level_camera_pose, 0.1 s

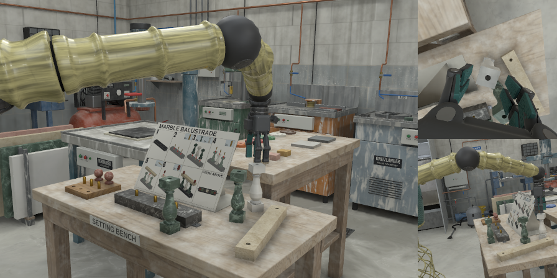R 173 310 1335, -1 100 0, 27 0 -96, 68. Base. Camera 1271, 0 19 98, 100 -1 0
R543578584499600500527500404068 B500500500

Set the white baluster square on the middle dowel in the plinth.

R543581583499600500527500404068
